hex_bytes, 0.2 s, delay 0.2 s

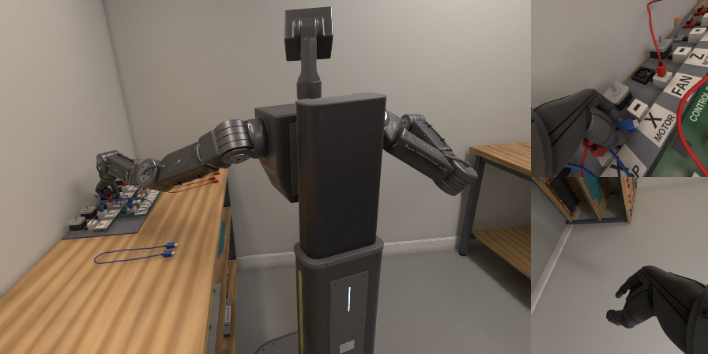R 508 388 1319, 35 70 63, -85 -4 52, 13, tips 13 21 104, 13 57 105, 5 37 62, -8 34 55, -18 33 50. L -646 495 1167, 18 96 20, 95 -12 -30, 7, tips 12 -25 105, 13 -51 105, 5 -37 55, -8 -33 49, -18 -34 45. Base. Camera 526, -2 36 93, 100 6 0

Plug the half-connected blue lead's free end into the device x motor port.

800800800800800800D5980080080080080080080080080080080080080080080085E83868A800800800FFF800800800800800800800800800800800800800800800800800800
